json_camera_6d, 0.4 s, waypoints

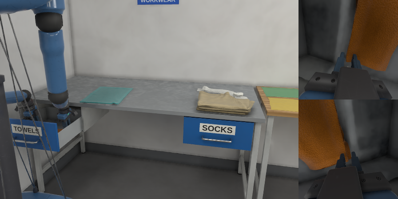R -537 181 1782, 0 85 52, 25 -50 83, 22. L -756 167 1826, 13 86 49, -25 51 -82, 25. Base. Camera 1319, 0 -96 -30
{"right": {"position": [-0.537, 0.181, 1.782], "rotation": [-0.968, -0.134, 0.211, 0.250, -0.502, 0.828], "gripper": 0.022}, "left": {"position": [-0.756, 0.167, 1.826], "rotation": [0.960, 0.013, -0.281, -0.248, 0.509, -0.824], "gripper": 0.025}, "base": [0.000, 0.000, 0.000]}

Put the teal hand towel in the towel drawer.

{"right": {"position": [-0.538, 0.162, 1.773], "rotation": [-0.968, -0.135, 0.212, 0.251, -0.500, 0.829], "gripper": 0.029}, "left": {"position": [-0.756, 0.148, 1.819], "rotation": [0.960, 0.013, -0.281, -0.249, 0.505, -0.827], "gripper": 0.027}, "base": [0.000, 0.000, 0.000]}
